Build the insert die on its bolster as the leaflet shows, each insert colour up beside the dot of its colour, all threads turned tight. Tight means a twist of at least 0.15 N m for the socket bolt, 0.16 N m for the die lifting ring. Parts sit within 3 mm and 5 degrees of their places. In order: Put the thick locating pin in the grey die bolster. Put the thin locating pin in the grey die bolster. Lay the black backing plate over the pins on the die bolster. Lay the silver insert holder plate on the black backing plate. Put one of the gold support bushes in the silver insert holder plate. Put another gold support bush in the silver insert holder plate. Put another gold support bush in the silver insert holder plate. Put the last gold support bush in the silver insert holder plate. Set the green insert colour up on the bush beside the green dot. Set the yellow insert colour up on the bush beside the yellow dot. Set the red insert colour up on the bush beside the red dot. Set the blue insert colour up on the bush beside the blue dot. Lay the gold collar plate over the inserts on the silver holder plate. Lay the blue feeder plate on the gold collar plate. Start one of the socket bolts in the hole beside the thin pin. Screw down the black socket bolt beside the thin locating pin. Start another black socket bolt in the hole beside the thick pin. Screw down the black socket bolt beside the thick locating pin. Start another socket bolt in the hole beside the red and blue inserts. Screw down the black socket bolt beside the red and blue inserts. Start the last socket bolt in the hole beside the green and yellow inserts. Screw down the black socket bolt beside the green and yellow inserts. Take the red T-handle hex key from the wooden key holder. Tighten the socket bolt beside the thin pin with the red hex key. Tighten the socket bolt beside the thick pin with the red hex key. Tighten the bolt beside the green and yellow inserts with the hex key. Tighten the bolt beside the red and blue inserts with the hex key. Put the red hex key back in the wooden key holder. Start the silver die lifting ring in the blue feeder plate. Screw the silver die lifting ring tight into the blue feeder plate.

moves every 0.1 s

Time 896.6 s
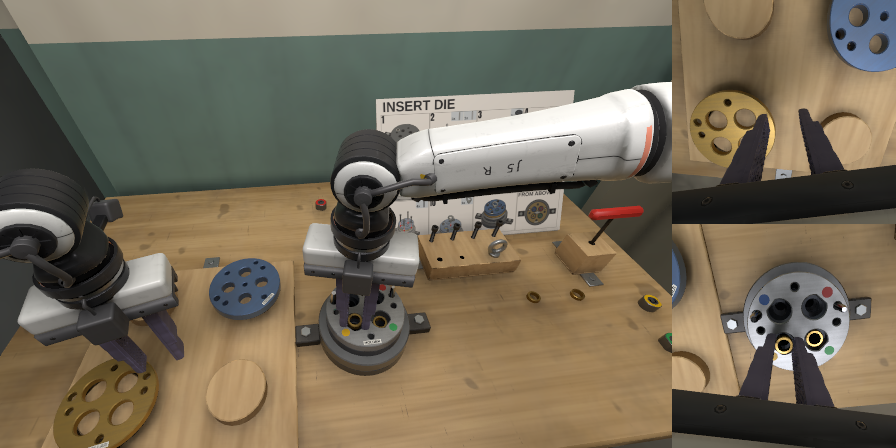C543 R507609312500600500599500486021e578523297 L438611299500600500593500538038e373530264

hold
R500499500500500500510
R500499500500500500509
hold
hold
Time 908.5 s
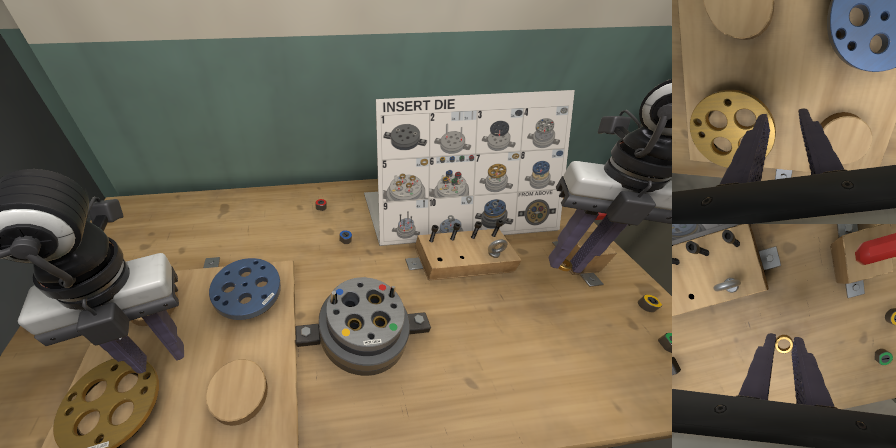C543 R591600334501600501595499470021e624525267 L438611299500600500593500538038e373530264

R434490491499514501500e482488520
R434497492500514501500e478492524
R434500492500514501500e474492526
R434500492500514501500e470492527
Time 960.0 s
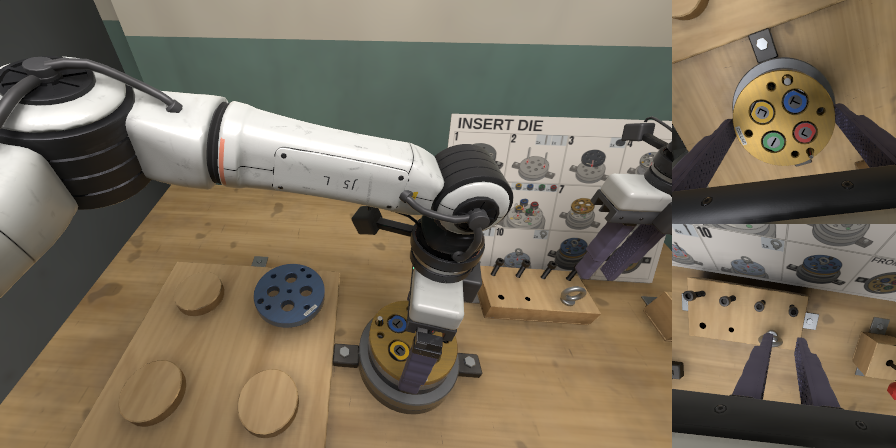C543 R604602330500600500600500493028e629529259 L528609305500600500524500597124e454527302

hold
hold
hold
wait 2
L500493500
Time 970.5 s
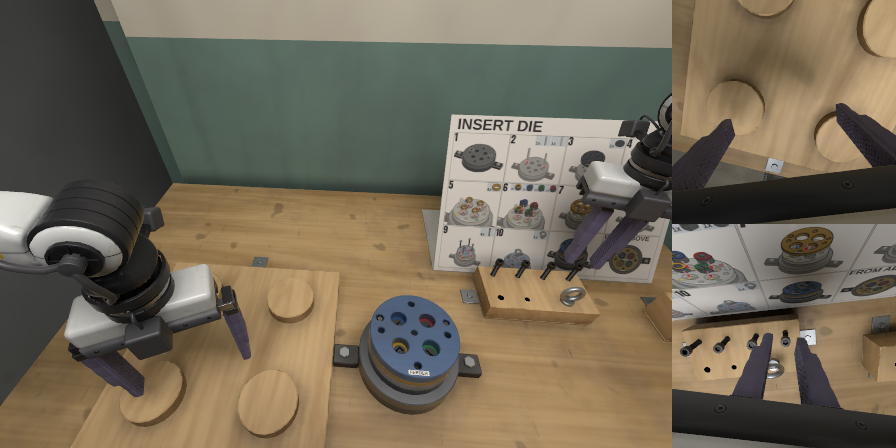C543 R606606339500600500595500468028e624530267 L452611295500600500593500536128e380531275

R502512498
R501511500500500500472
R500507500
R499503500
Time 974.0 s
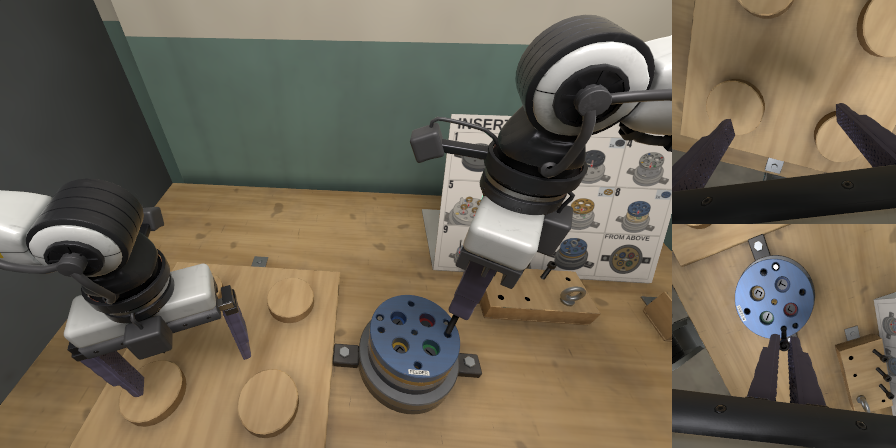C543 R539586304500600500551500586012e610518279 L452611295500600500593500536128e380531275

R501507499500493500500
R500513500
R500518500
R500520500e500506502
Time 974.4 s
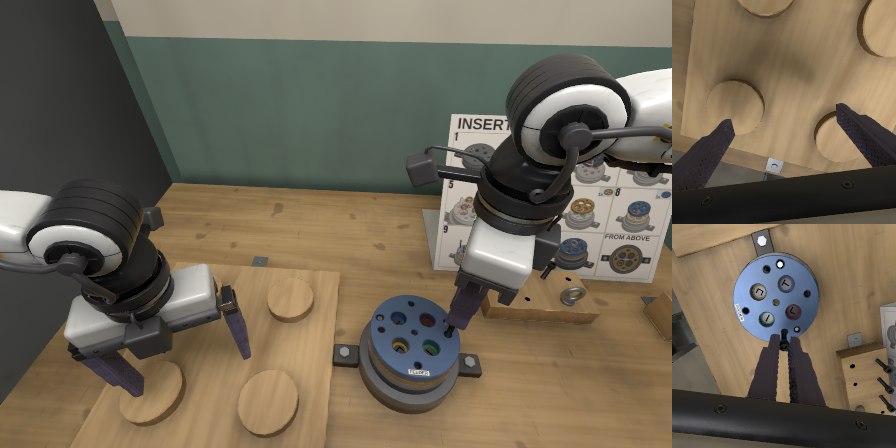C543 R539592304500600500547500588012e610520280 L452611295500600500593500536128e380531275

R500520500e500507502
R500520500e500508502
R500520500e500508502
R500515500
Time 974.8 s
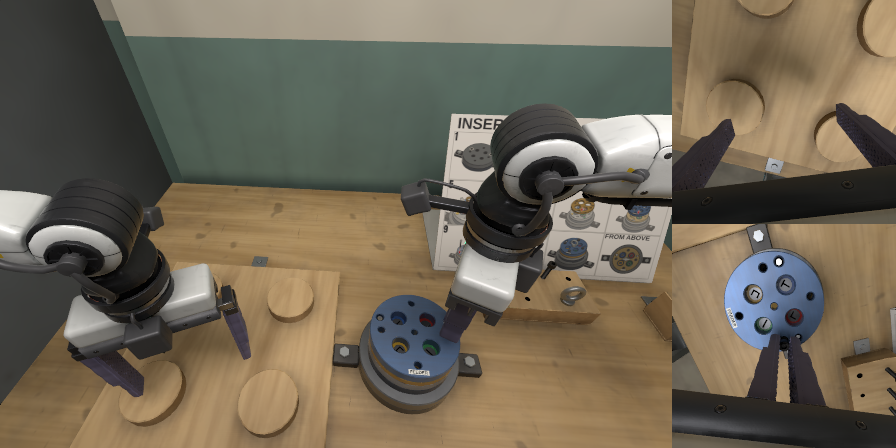C543 R539601304500600500547500588012e610524281 L452611295500600500593500536128e380531275

R500510500
R500504500
hold
hold
R500502500500524500500
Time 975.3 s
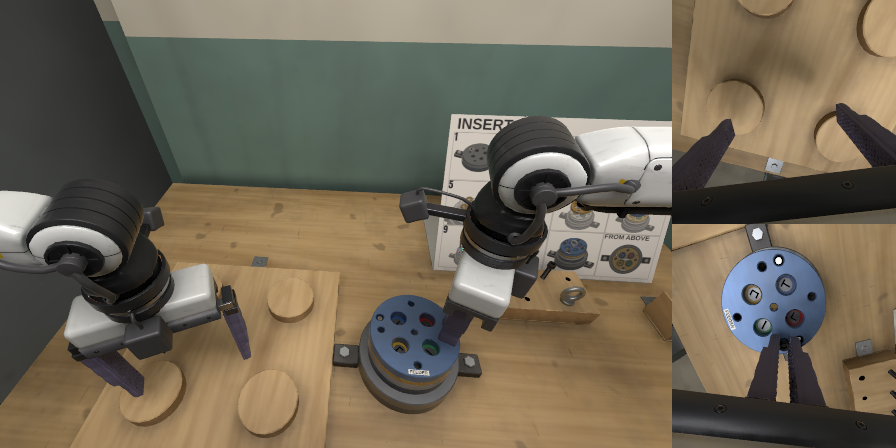C543 R539602304500600500547500588012e610525281 L452611295500600500593500536128e380531275

R500502500500549500500
R500502500500559500500e499496500
R500502500500560500500
R500502500500560500500
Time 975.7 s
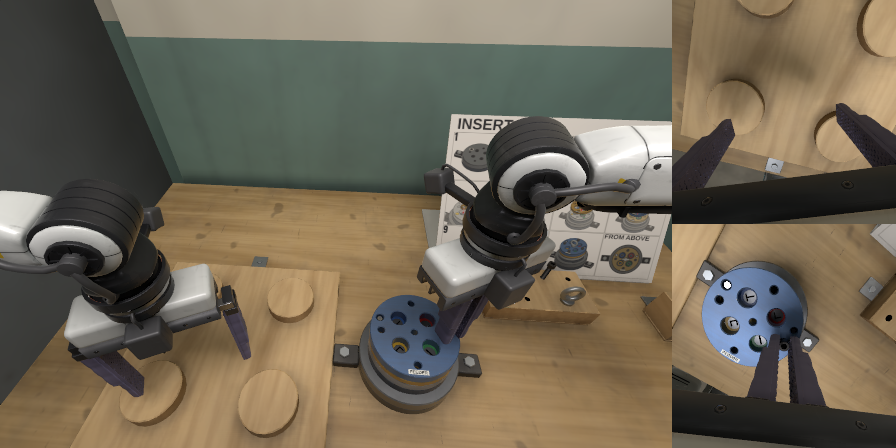C543 R539602304500600500596500528012e610524281 L452611295500600500593500536128e380531275

R500502500500560501500e499496499
R500502501500560501500
R500502501500560500500
R500502501500560500500e498495500
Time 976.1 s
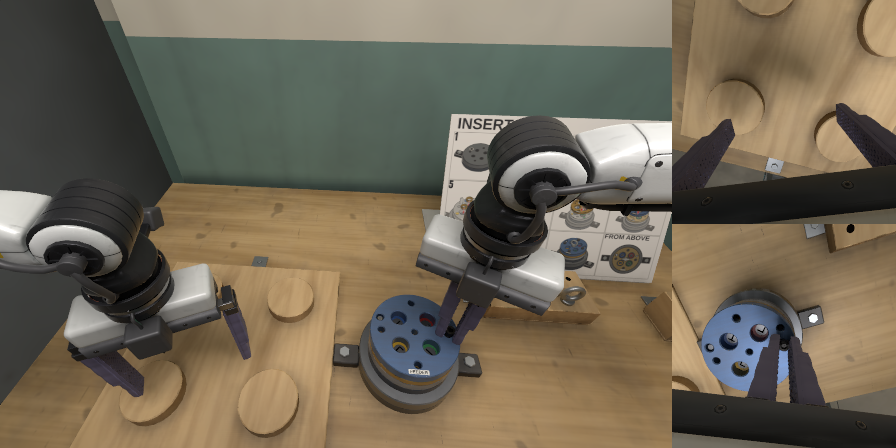C543 R539602304500600500582500442012e610522281 L452611295500600500593500536128e380531275

R500502500500560500500
R500502500500560500500
R500502500500560500500
R500502500500560500500e498494500
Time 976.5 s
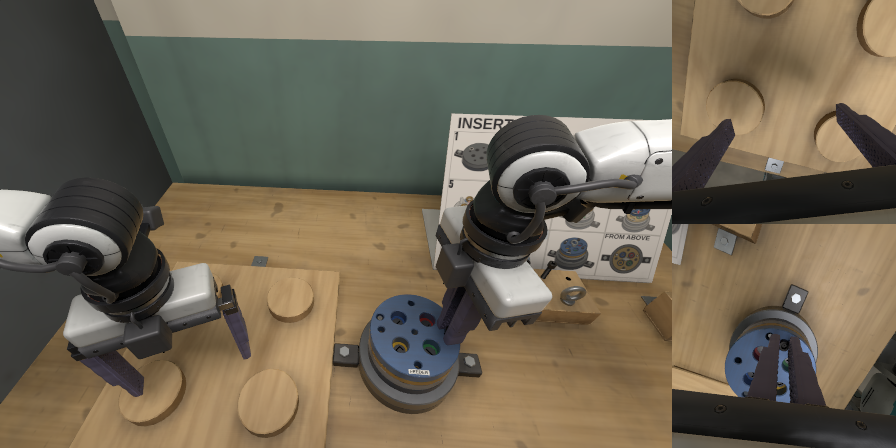C543 R539602304500600500506500400012e609520281 L452611295500600500593500536128e380531275

R500502500500560500500
R500502500500560500500
R500502500500560500500e499494499
R500502500500559500500
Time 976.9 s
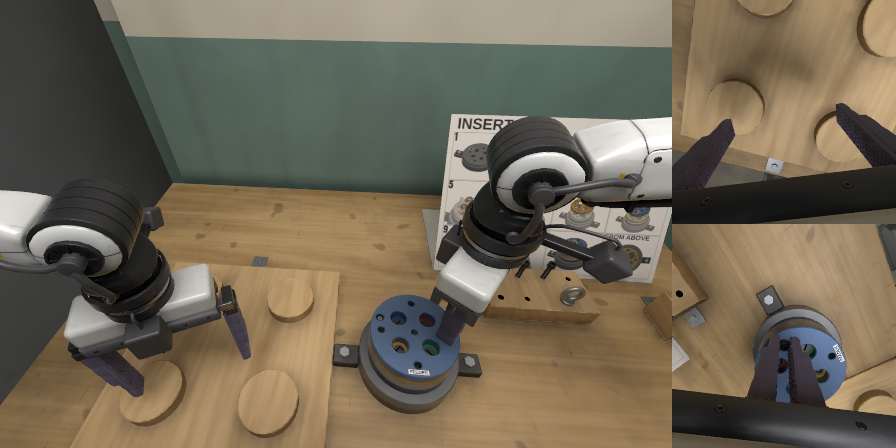C543 R539602304500600500426500433012e608517281 L452611295500600500593500536128e380531275

R500502500500559500500
R500502500500560500500e499493499
R500502500500560500500
R500502500500560500500
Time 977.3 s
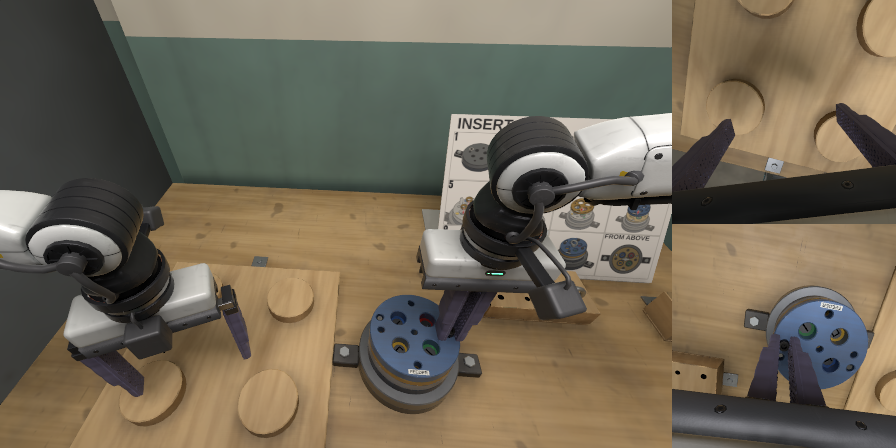C543 R539602304500600500401500515012e608515280 L452611295500600500593500536128e380531275

R500502500500560500500
R500502500500560500500e497492499
R500502500500560500500
R500502500500560500500 L500500500
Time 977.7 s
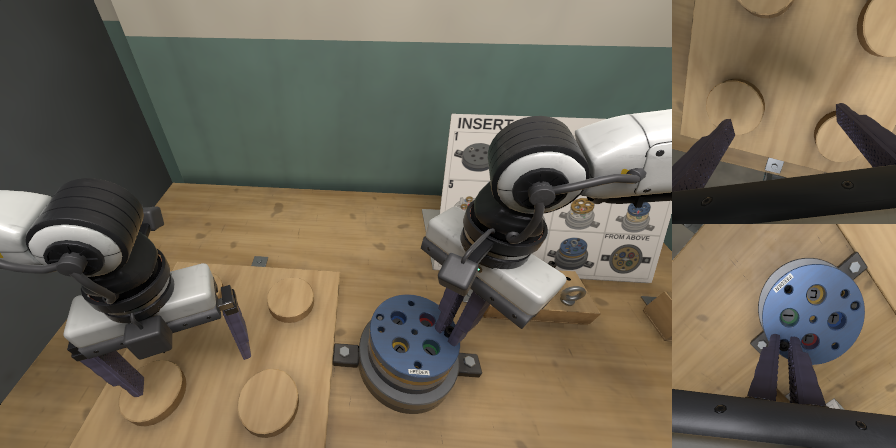C543 R539602304500600500450500587012e607512280 L452611295500600500593500536128e380531275

R500502500500556500510
R500502500500535500508
R500502500500513500500
hold
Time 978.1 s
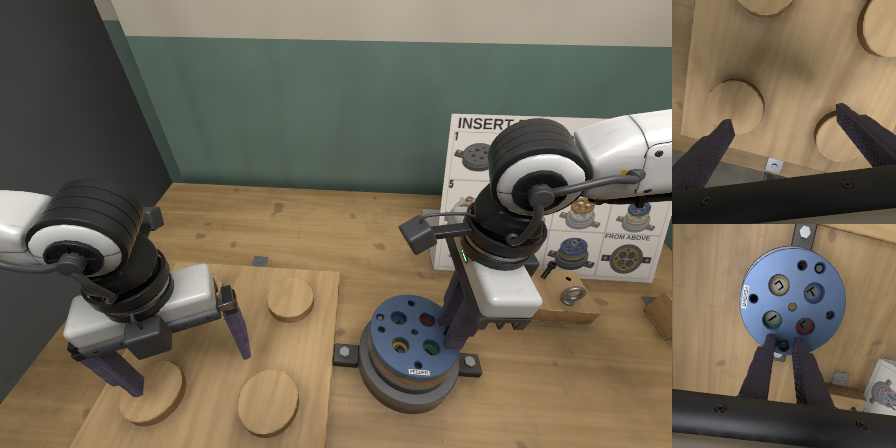C543 R539603304500600500501500600022e606511280 L452611295500600500593500536128e380531275

hold
hold
hold
hold
R500499500500475500500e500500500
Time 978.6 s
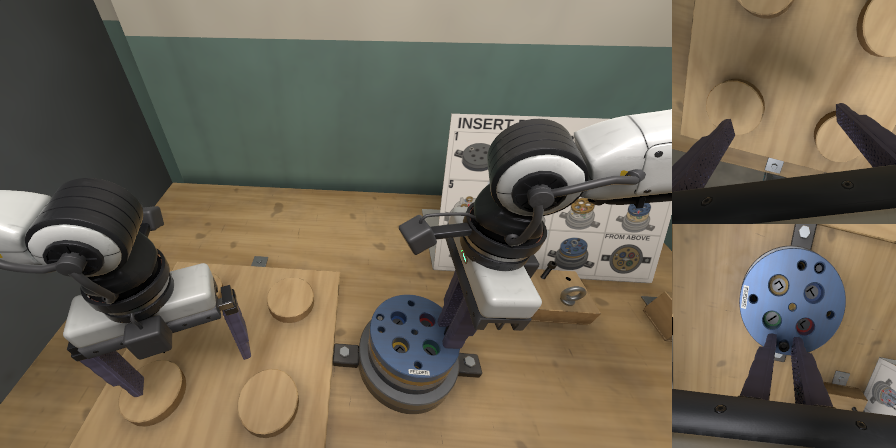C543 R539603304500600500497500600020e606511280 L452611295500600500593500536128e380531275

R500499500500450500500
R500500500500442500500
R500501500500441500500e502506501
R500500500500441500500
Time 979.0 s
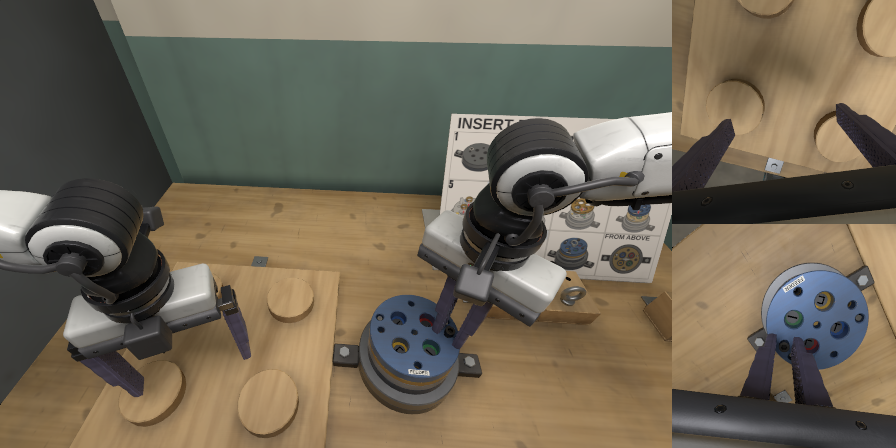C543 R539602304500600500421500561020e607513280 L452611295500600500593500536128e380531275

R500500500500441500500
R500500500500441500500
R500500500500441500500e502504500
R500500500500441500500
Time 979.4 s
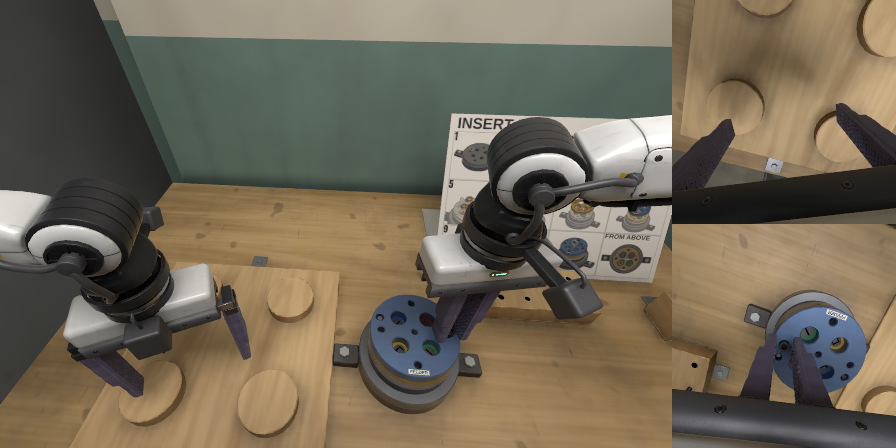C543 R539602304500600500403500477020e608516280 L452611295500600500593500536128e380531275

R500500500500441500500
R500500500500441500500e501505501
R500500500500440500500
R500500500500440500500
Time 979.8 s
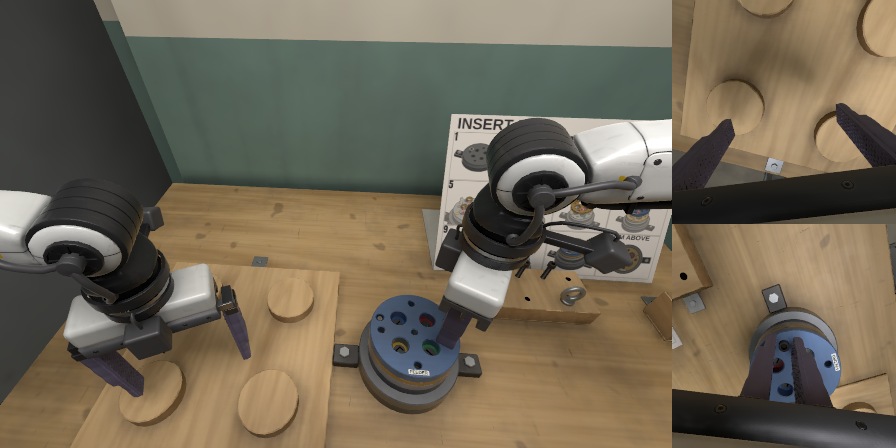C543 R539602304500600500457500410020e609518281 L452611295500600500593500536128e380531275

R500500500500441500500e502504500
R500500500500441500500
R500500500500441500500
R500500500500441500500e501504500
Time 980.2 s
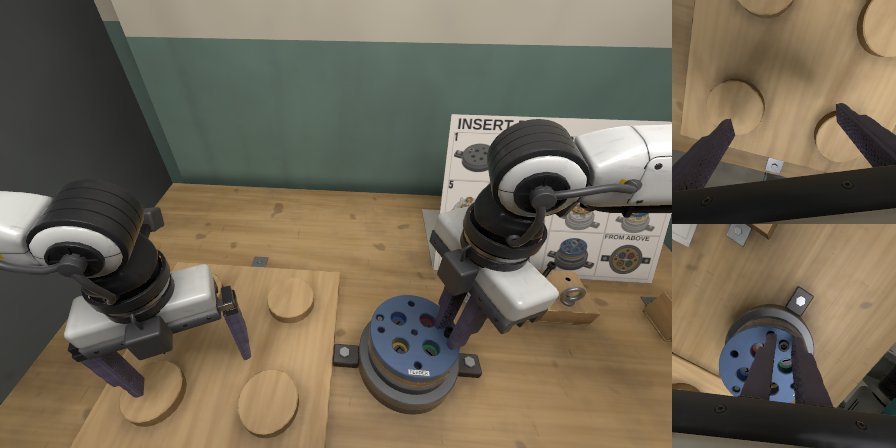C543 R539603304500600500533500406020e610521281 L452611295500600500593500536128e380531275

R500500500500441500500
R500500500500441500500
R500500500500441500500e501503500
R500500500500441499500
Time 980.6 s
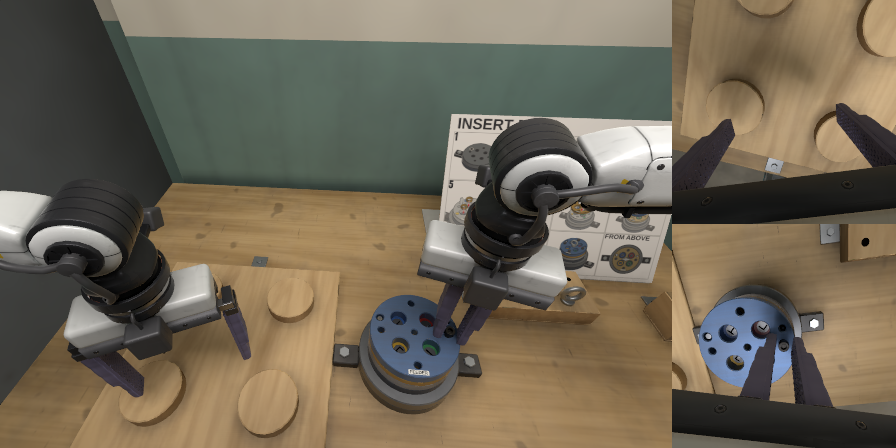C543 R539602304500600500597500477020e610523281 L452611295500600500593500536128e380531275

R500500500500441499500
R500500500500441500500e499504501
R500500500500441500500
R500499500500440500500
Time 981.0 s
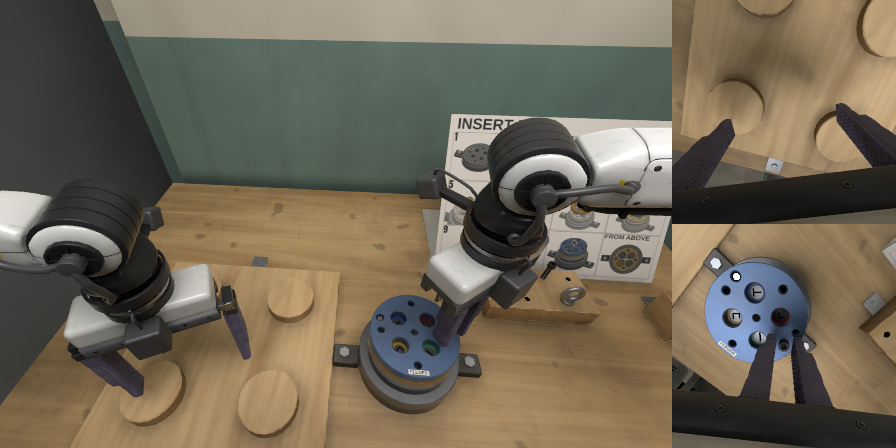C543 R539602304500600500579500562020e610524281 L452611295500600500593500536128e380531275

R500500500500444500480e500501500
R500500500500466500500
R500500500500488500500
hold
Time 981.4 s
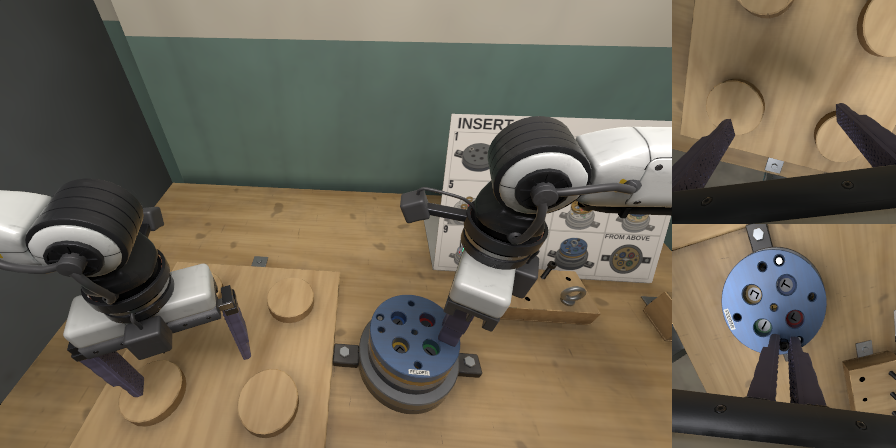C543 R539602304500600500546500589012e610525281 L452611295500600500593500536128e380531275

hold
hold
R500500500500504500500
R500500500500525500500
R500500500500547500500
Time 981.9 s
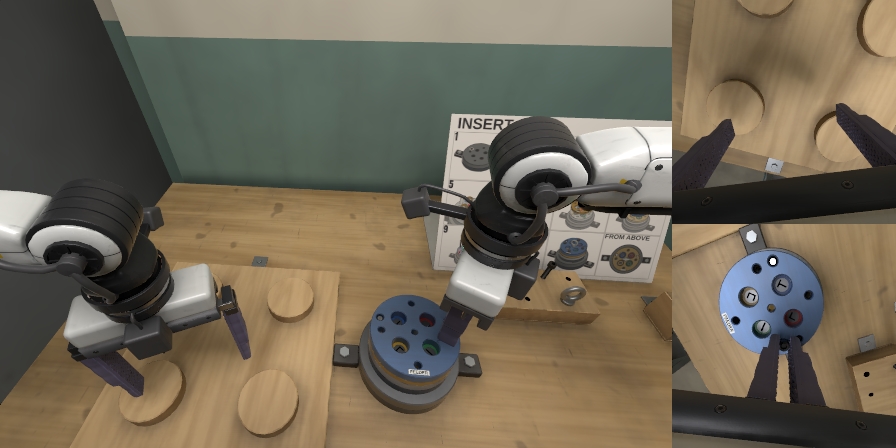C543 R539602304500600500560500580012e610525281 L452611295500600500593500536128e380531275

R500500500500557500500
R500500500500559500500e498494500
R500500500500559500500
R500500500500559500500
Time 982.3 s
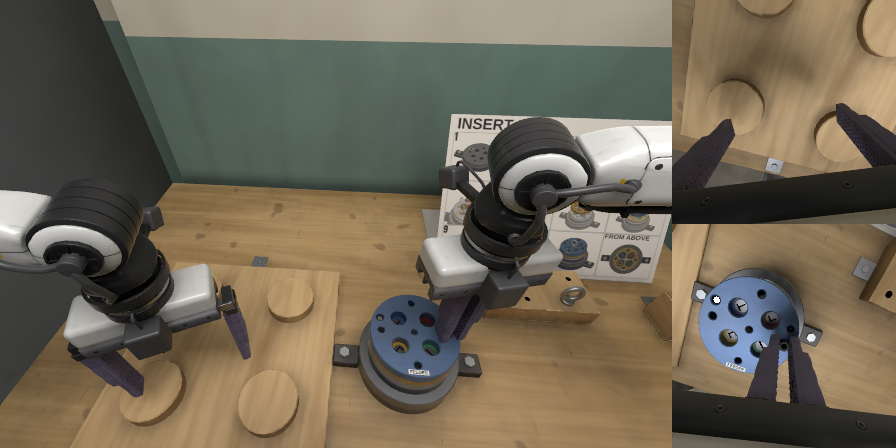C543 R539602304500600500600500505012e610523281 L452611295500600500593500536128e380531275

R500500500500559500500e499496500
R500500500500559500500
R500500500500560500500e498495500
R500500500500560500500
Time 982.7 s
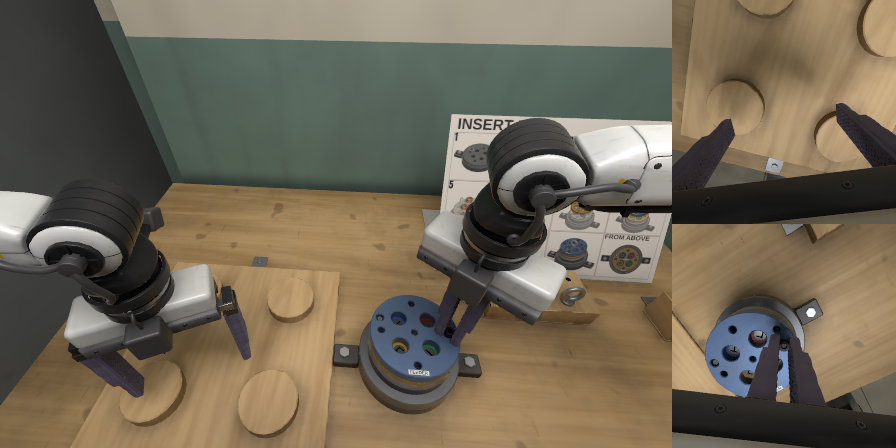C543 R539602304500600500567500425012e609521281 L452611295500600500593500536128e380531275

R500500500500559500500
R500500500500559500500e499493499
R500500500500559500500
R500500500500559500500
